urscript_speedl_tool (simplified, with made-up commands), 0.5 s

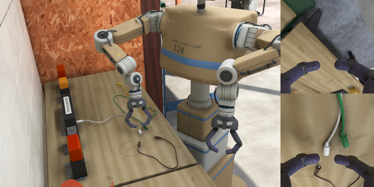R -53 802 1139, 7 94 -35, 98 0 21, 25, tips 0 -21 130, 0 20 130. L 253 715 824, -10 95 -29, 95 0 -31, 24, tips 0 21 130, 0 -20 131. Base. Camera 1631, -3 48 88, 100 6 0

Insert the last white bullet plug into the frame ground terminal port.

right: speedl(in_tool([0.009, 0.000, 0.053, 0.00, -0.01, 0.01]), a=5)
right: rq_move(205)
right: set_thumb([0.000, 0.000, 0.000])
right: set_index([0.000, 0.000, 0.000])
left: speedl(in_tool([0.000, 0.000, 0.000, 0.00, 0.00, 0.00]), a=5)
left: rq_move(206)
left: set_thumb([0.000, 0.000, 0.000])
left: set_index([0.000, 0.000, 0.000])
set_base([0.000, 0.000, 0.000])
